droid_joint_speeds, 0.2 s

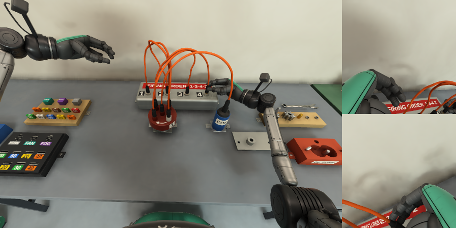R joints 26 13 4 75 85 -58 12, 611 -152 113, 8 98 -16, 100 -9 -4, 8, tips 15 33 124, 24 55 125, 7 58 126, -10 43 57, -22 41 51. L joints 36 46 -7 93 95 -66 28, 554 227 273, -4 -87 -49, -100 6 -3, 23, tips 15 -28 124, 23 -66 125, 6 -66 125, -10 -40 66, -21 -39 60. Torso joints 305. Base. Camera 110 3 498, 66 2 -75, 3 -100 0

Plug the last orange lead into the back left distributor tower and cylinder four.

[0.01, 0.00, 0.00, -0.02, 0.00, 0.00, -0.01, 0.85, -0.008, -0.092, 0.027, 0.009, 0.063, 0.013, 0.002, 0.056, 0.016, 0.000, -0.004, 0.025, 0.002, -0.008, 0.023, 0.01, -0.01, -0.01, -0.01, 0.00, 0.00, 0.00, 0.76, 0.000, 0.000, 0.000, 0.000, 0.000, 0.000, 0.000, 0.000, 0.000, 0.000, 0.000, 0.000, 0.000, 0.000, 0.000, 0.000, 0.000, 0.000, 0.00]
